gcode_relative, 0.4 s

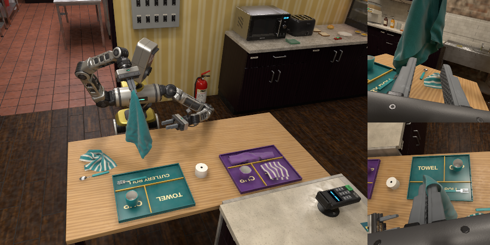R 475 -73 470, 72 16 -68, 22 -97 0, 2. L 426 101 204, 29 -95 15, -96 -29 1, 37. Base. Camera 1707 -229 1178, -77 26 -58, 29 95 4

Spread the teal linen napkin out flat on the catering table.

T1 G91 G1 X7.9 Y-1.1 Z1.1 A-0.2 B0.3 C-13.4 S2.9
T2 G91 G1 X0.2 Y-6.9 Z-1.7 A0.2 B-0.3 C3.0 S37.1
